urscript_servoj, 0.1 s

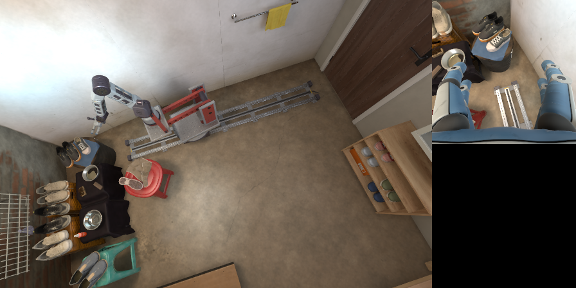R joints 10 11 142 26 -21 77, 808 -124 789, 67 -27 -69, -40 -91 -3, 126, tips 18 -74 147, 18 74 147, -18 74 147, -18 -74 147. Torso joints 191. Base. Camera 3 1081 2340, -7 -31 -95, -89 45 -8
servoj([0.1706, 0.1919, 2.4841, 0.4485, -0.3661, 1.3414])
rq_move(0)
set_thumb([0.018, -0.074, 0.147])
set_index([0.018, 0.074, 0.147])
set_middle([-0.018, 0.074, 0.147])
set_ring([-0.018, -0.074, 0.147])
set_torso([0.191])
set_base([0.000, 0.000, 0.0000])

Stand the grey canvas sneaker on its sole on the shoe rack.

servoj([0.1714, 0.1911, 2.4843, 0.4447, -0.3652, 1.3443])
set_base([0.053, -0.010, 0.0595])
